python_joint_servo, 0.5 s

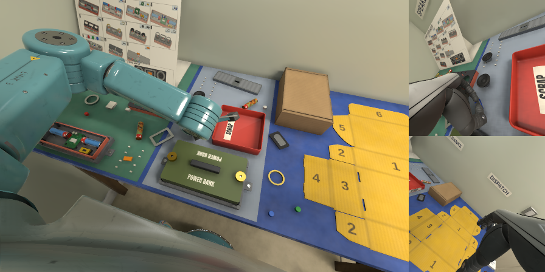R joints -8 75 76 125 94 -112 22, 314 -453 313, 0 0 -100, 100 0 0, 96, tips 15 -12 123, 21 106 124, 4 106 125. L joints 91 30 -105 123 50 -107 145, 437 156 18, 2 -3 -100, -65 -76 1, 3, tips 18 -33 106, 19 -58 108, 6 -45 63. Torso joints 252. Base. Head 18 57. Camera 157 22 470, 52 17 -84, 31 -95 0
right.servo_j([-0.132, 1.301, 1.321, 2.190, 1.649, -1.947, 0.387])
right.gripper.move(0.096)
right.move_thumb(0.015, -0.012, 0.123)
right.move_index(0.021, 0.106, 0.124)
right.move_middle(0.004, 0.106, 0.125)
left.servo_j([1.587, 0.520, -1.826, 2.144, 0.875, -1.874, 2.525])
left.gripper.move(0.003)
left.move_thumb(0.018, -0.033, 0.106)
left.move_index(0.019, -0.058, 0.108)
left.move_middle(0.006, -0.045, 0.063)
torso.move(0.252)
base.move(0.000, 0.000, 0.000)
head.move(0.315, 0.994)

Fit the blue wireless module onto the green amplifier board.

right.servo_j([-0.131, 1.302, 1.321, 2.188, 1.649, -1.947, 0.387])
left.servo_j([1.758, 0.676, -1.900, 2.299, 0.882, -1.759, 2.357])
left.gripper.move(0.000)
left.move_thumb(0.018, -0.038, 0.104)
left.move_index(0.019, -0.053, 0.105)
